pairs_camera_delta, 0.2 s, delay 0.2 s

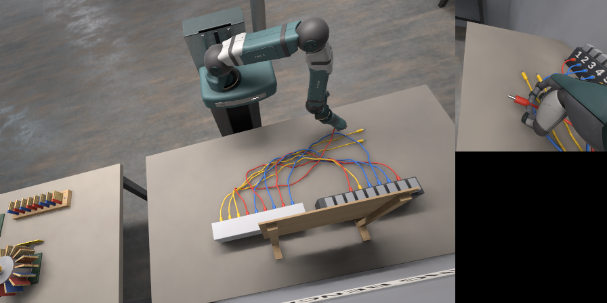R 519 -123 1243, 26 12 96, 80 53 -29, 0, tips 19 37 106, 22 53 108, 6 45 62. Base. Camera 2004, -18 -42 -89

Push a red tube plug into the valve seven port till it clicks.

position x=-10 y=+18 z=-22 rotation rx=+10.8 ry=+4.3 rz=+13.5 grip=+1 thumb thumb_x=+0 thumb_y=+8 thumb_z=-4 index index_x=-1 index_y=-7 index_z=-4 middle middle_x=+0 middle_y=+0 middle_z=+0 | base forward=+0 left=+0 turn_left=+0.0
